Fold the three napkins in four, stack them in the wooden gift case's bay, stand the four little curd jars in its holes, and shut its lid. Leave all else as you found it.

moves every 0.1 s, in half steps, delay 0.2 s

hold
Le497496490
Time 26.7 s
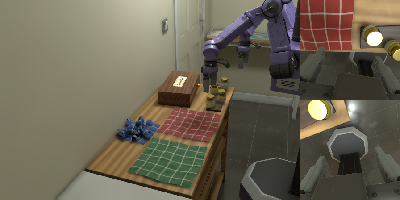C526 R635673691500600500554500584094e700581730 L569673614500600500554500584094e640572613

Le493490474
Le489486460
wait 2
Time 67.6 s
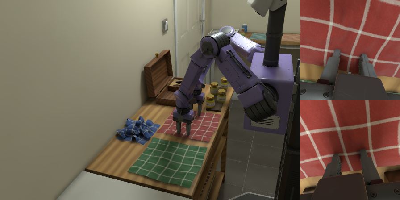C526 R550713615500600500409500541040e601616667 L529713566500600500591500459039e557587530

R500506500 L500506500
hold
hold
L500504500
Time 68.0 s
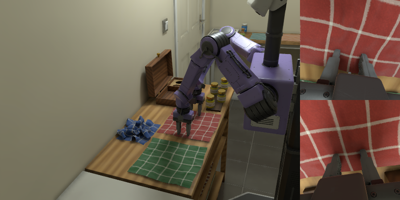C526 R550713615500600500409500541040e601616667 L529713566500600500591500459039e557587530

R500504500500500500492 L500504500502500499493
L500506500
R500506500
hold
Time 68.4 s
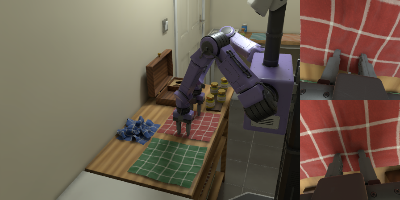C526 R550713615500600500409500541032e601616667 L529713566500600500591500459032e557587530

R500506500500500500495 L500506500499500498494
hold
R498506501500500500493 L500504500500500500494
L500506500
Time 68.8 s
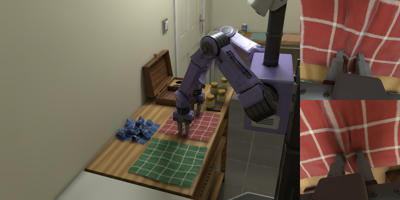C526 R550713615500600500409500541027e601616667 L529713566500600500591500459027e557587530

R498504501500500500495 L500506500500500500494
hold
R498506501500500500494 L500506500499500498494
hold
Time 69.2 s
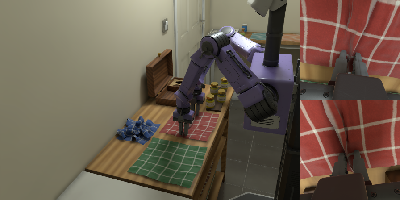C526 R550713615500600500409500541016e601616666 L529713566500600500591500459016e557587530

R500506500498500501496 L500504500500500500496
hold
L498506501
R499506503500500500495
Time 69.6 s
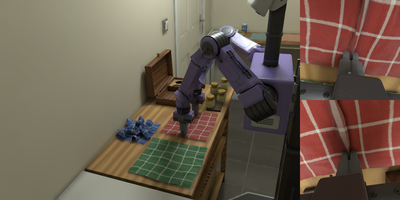C526 R550713615500600500409500541004e601616667 L529713566500600500591500459004e557587530

hold
hold
hold
hold
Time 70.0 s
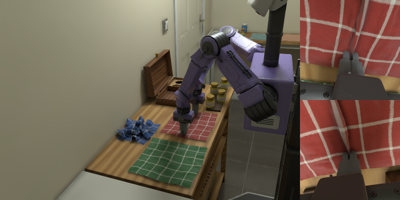C526 R550713615499600500409499541002e601616667 L529713566500600500591500459004e557587530

hold
hold
hold
hold
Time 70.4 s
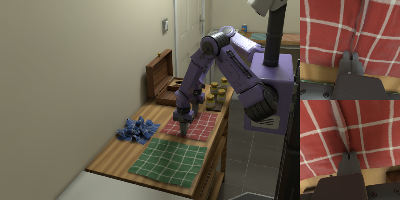C526 R550713615499600500409499541002e601616667 L529713566500600500591500459004e557587530

hold
hold
hold
hold
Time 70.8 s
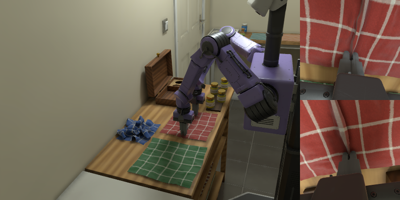C526 R550713615499600500409499541002e601616667 L529713566500600500591500459004e557587530

hold
hold
hold
hold
